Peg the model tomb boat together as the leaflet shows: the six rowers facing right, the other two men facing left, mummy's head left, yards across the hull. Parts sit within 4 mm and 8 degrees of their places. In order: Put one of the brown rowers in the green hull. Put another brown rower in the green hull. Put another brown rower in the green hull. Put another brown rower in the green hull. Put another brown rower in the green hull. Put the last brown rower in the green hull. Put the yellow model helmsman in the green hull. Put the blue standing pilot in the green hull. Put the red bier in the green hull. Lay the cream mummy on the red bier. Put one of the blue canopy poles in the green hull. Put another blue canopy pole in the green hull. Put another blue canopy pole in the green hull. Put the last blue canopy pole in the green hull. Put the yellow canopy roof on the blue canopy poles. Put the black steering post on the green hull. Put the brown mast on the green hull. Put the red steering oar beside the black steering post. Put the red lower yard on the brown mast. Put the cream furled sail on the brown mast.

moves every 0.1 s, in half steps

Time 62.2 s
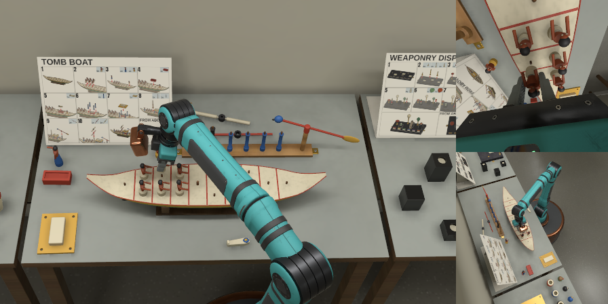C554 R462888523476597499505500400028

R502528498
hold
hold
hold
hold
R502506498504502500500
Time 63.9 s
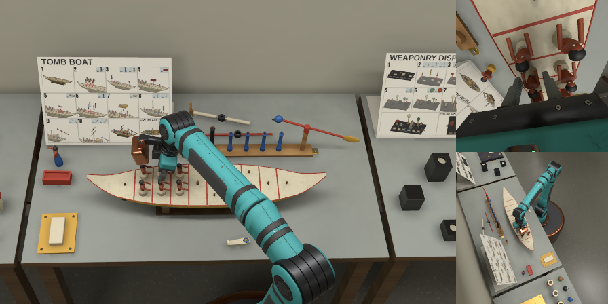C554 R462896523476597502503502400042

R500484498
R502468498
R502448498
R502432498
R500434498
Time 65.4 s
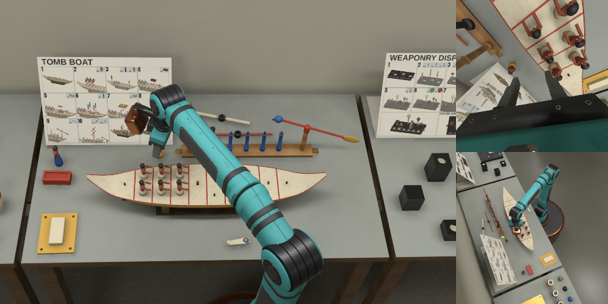C554 R461882536486599506469501405052

R492540578495552489500
R491538576494550489500
R491532561496542491500
R496524546496532493500
R496522535497528495500
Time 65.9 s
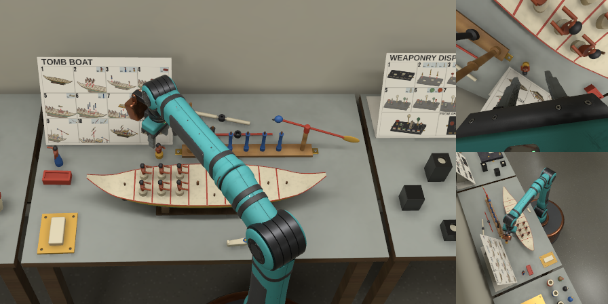C554 R459889549494600505441501419052

R497532541495534493500
R495546546492542493500
R496556542492544494500
R498556530492538494500
R502544513496526496500
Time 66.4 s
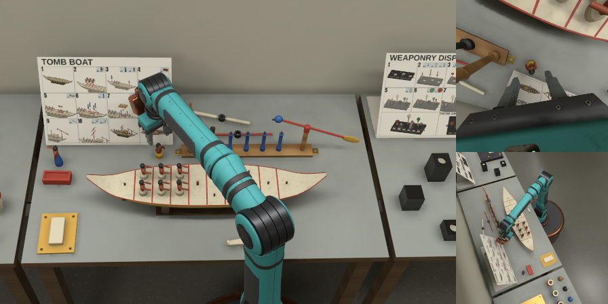C554 R458899557499600501422500438052

R502530504497516497500
R503518500
R501508498
hold
hold
hold
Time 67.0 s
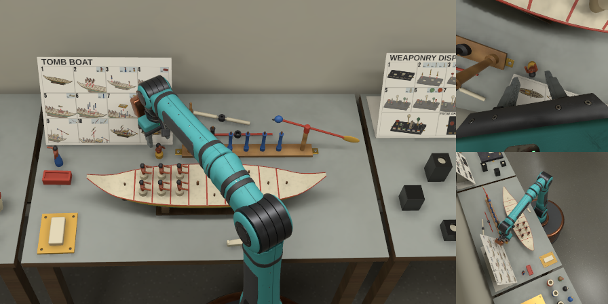C554 R458902557500600500419500441052

R501510498502496501500
R501524498502494501500
R501546498
R503560500
R503558500
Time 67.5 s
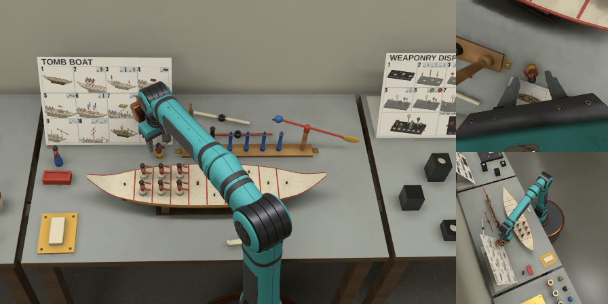C554 R458910557500600500421500439052

R502544497
R502526497
R501512498500500500460
R501504498500500500460
R501498498500500500460
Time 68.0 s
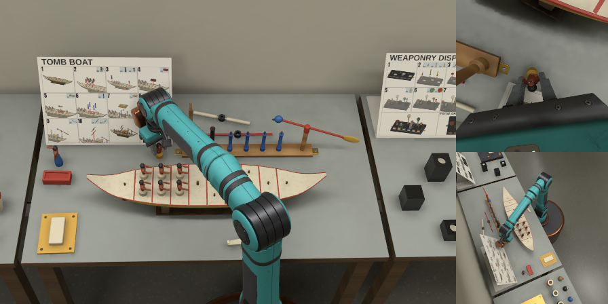C554 R458915557500600500421500439028

R501498498500500500471
R501494498
R503484500502502501500
R503466500502508501500
R503434500500522500500
R501404498500540500500
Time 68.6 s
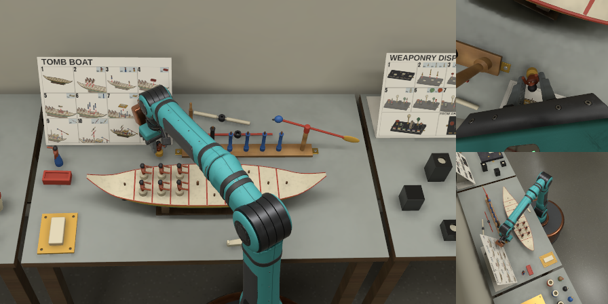C554 R458911557500600501418500443028

R501380498500554500500
R503366495500562500500
R513360493500564500500
R522362489498564499500
R545376480498564499500
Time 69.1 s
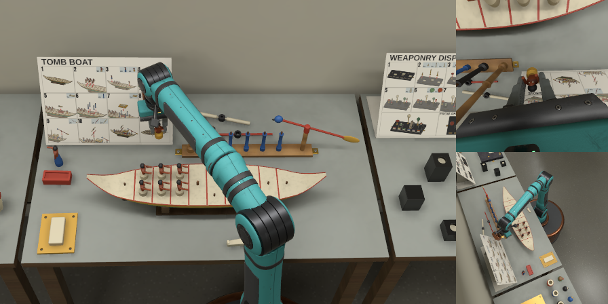C554 R459885557500600501402500481028

R565396470500562500500
R574426466500554500500
R573452465500544500500
R556476474500530500500
R546486480500522498500
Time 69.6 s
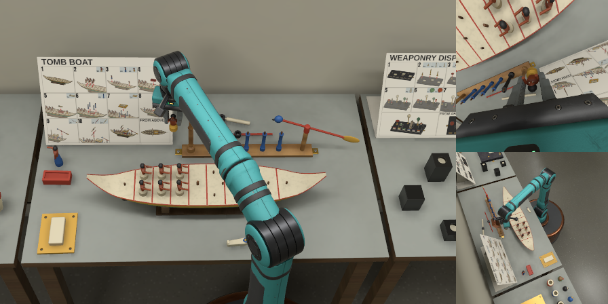C554 R472870551499600501401499517028

R549490477500524498500
R562490471500532500500
R587490459500544500500
R609492451500554500500
R624496444500560500500
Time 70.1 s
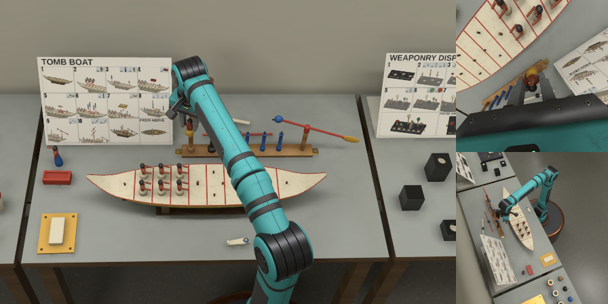C554 R486869545500600500409499541028

R629504441500564500500
R631512439499566498500
R629520441499566498500
R628528441499566498500
R626534442500566497500
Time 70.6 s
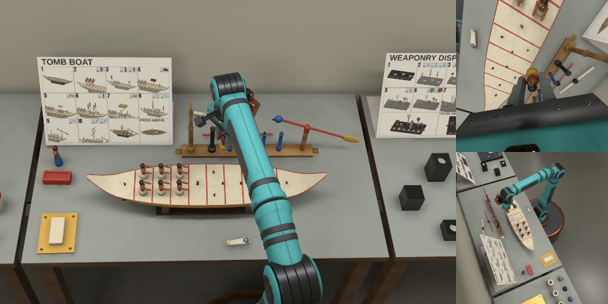C554 R512872533499600500436499577028

R625542443500566497500
R622546445499566497500
R616550447499564497500
R607548450501560498500
R587544459501550498500
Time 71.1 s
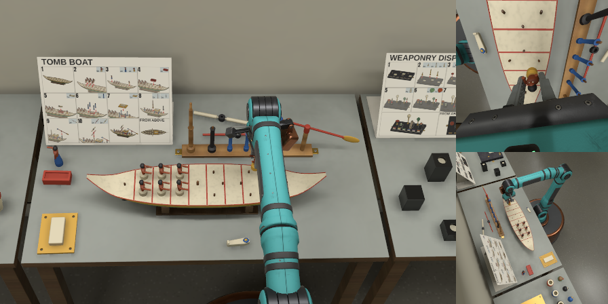C554 R536881523499600500477500597028

R567540469500540498500
R542532480498526498500
R523526490
R510516495
R504510498500502500500
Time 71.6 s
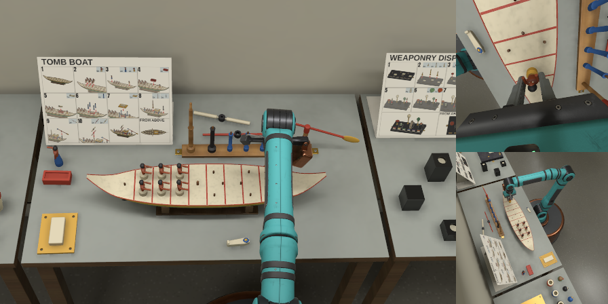C554 R545888519500600500495500600028

hold
hold
R500498498
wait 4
R498498498
hold
hold
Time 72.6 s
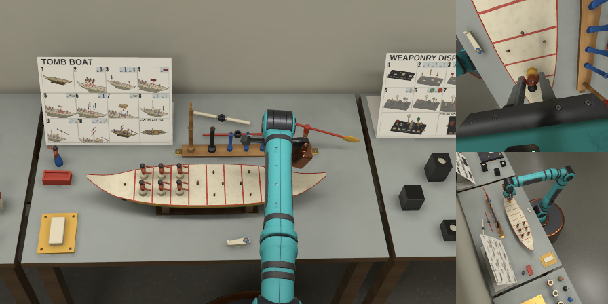C554 R545889519500600500496500600028

hold
R500508496
R502518496
R502526496
R502526496502502498500
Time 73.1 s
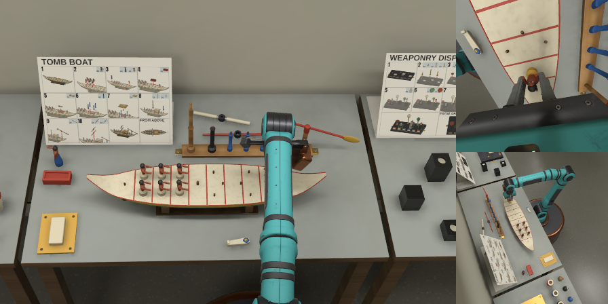C554 R545892519500600500496500600028

R500522498
R500514498502500500516
R500508498500500500500
hold
hold
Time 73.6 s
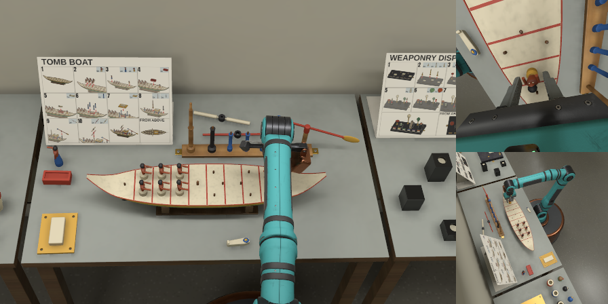C554 R545894519500600500496500600044

R500496498
R500482498
R500468498
R500450498
R500442498
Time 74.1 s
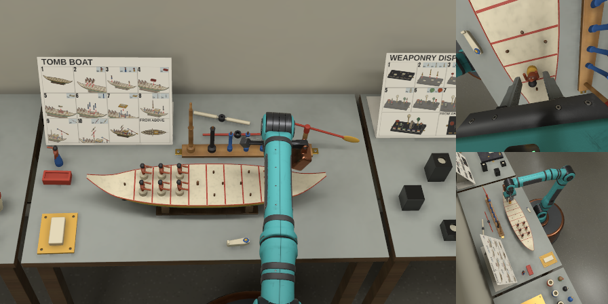C554 R545889519500600500496500600044

R496446498500498500500
R488456500500492500500
R460464505500482500500
R427468511500472500500
R393472516500462500500
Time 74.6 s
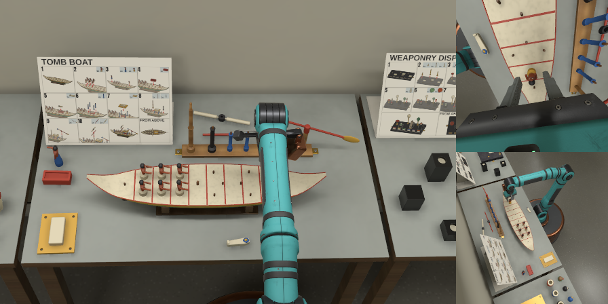C554 R538881520501600500486500599044

R371478521500456502508
R358482523500452502500
R353486523500450502500
R352486524499450502500
R351488524501450503500
